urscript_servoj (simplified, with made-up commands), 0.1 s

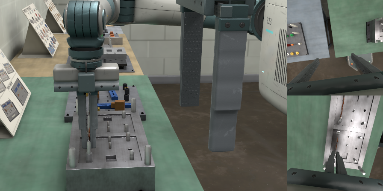R joints 94 2 -91 84 -86 90 -7, 581 111 80, -1 0 -100, -100 1 1, 6. L joints 126 76 -95 108 -72 116 -145, 446 505 277, 0 0 -100, 0 -100 0, 128. Torso joints 664. Base. Camera 570 936 435, -12 -95 -29, -99 12 1
right: servoj([1.6416, 0.0323, -1.5803, 1.4632, -1.4976, 1.5674, -0.1307])
right: rq_move(243)
left: servoj([2.1948, 1.3328, -1.6550, 1.8794, -1.2550, 2.0181, -2.5288])
left: rq_move(0)
set_torso([0.664])
set_base([0.000, 0.000, 0.0000])

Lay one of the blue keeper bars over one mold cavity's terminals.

right: servoj([1.6671, 0.0327, -1.5613, 1.4615, -1.4746, 1.5891, -0.1305])
right: rq_move(221)
set_base([0.000, 0.000, -0.0003])
